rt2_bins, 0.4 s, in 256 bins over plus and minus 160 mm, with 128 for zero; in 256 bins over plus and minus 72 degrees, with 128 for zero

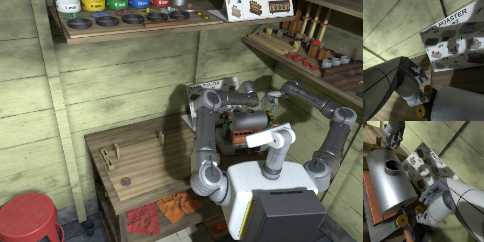R 771 -309 246, 0 0 -100, 75 67 0, 32, tips 15 27 134, 26 74 136, 7 75 135, -11 44 71. L 741 -29 246, 0 0 -100, -62 -78 0, 32, tips 15 -27 134, 26 -75 135, 7 -75 135, -11 -43 71. Base. Camera -679 480 1202, 81 -14 -58, -12 -99 7

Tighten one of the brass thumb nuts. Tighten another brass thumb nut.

0 129 128 119 128 128 128 177 128 128 128 127 128 128 128 128 128 128 128 128 126 128 118 128 128 128 177 128 128 128 128 128 128 128 129 128 128 128 128 128 128 128
